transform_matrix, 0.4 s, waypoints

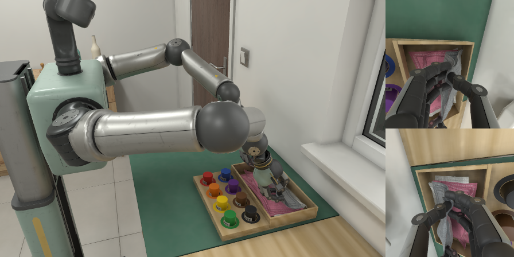R 635 -222 78, 43 0 -90, -90 0 -43, 0, tips 0 -5 143, 23 0 143, 0 12 148, -23 2 144. L 652 -42 88, 44 0 -90, 90 -1 44, 0, tips 0 4 142, 23 -7 144, 0 -13 147, -23 -3 144. Base. Camera 175 -890 721, 23 86 -46, 96 -27 -2
right matrix: 0.002 -0.901 0.434 0.635 -1.000 0.000 0.003 -0.222 -0.003 -0.434 -0.901 0.078; gripper: 0.000; thumb: 0.000 -0.005 0.143; index: 0.023 0.000 0.143; middle: 0.000 0.012 0.148; ring: -0.023 0.002 0.144
left matrix: 0.005 0.897 0.442 0.652 1.000 -0.006 -0.001 -0.042 0.002 0.442 -0.897 0.088; gripper: 0.000; thumb: 0.000 0.004 0.142; index: 0.023 -0.007 0.144; middle: 0.000 -0.013 0.147; ring: -0.023 -0.003 0.144
base: 0.000 0.000 0.000

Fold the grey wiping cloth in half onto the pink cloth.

right matrix: 0.001 -0.901 0.434 0.628 -1.000 0.000 0.003 -0.222 -0.003 -0.435 -0.901 0.072; thumb: 0.000 0.006 0.137; middle: 0.000 -0.001 0.143; ring: -0.023 0.000 0.143
left matrix: 0.005 0.897 0.442 0.644 1.000 -0.006 -0.001 -0.042 0.002 0.442 -0.897 0.077; thumb: 0.000 -0.006 0.137; index: 0.023 -0.006 0.144; middle: 0.000 -0.002 0.144; ring: -0.023 -0.001 0.143
